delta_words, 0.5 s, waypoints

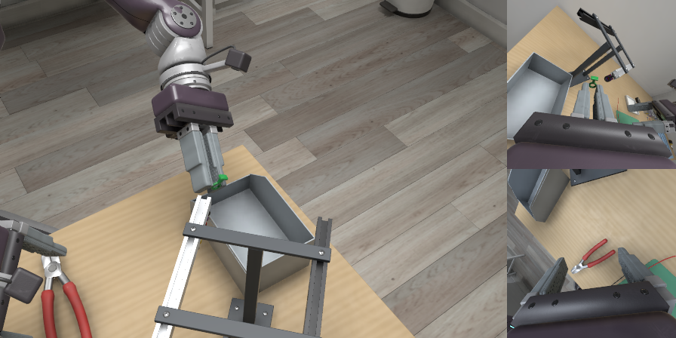R -213 547 269, 32 91 26, -4 29 -96, 94. L -33 515 416, 26 38 -89, -71 -55 -44, 12. Camera 1481, 4 76 65, 100 -5 0

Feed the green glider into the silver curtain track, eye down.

R right 0 L right 4 up 4 near 26 tipaway 1 cw 37 tipright 33 close 5
